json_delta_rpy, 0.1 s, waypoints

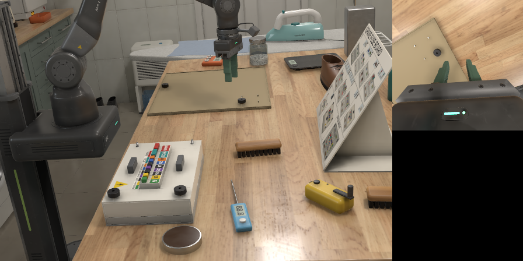R 576 22 987, 0 0 -100, -35 -94 0, 39. Base. Camera 652 -1546 1460, -12 92 -38, 99 9 -10

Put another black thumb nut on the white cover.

{"arm": {"position": {"x": 16.7, "y": 42.2, "z": -26.2}, "rotation": {"roll": 0.0, "pitch": 0.0, "yaw": 8.5}}, "base": {"forward": 0.7, "left": 0.8, "turn_left": 0.0}}
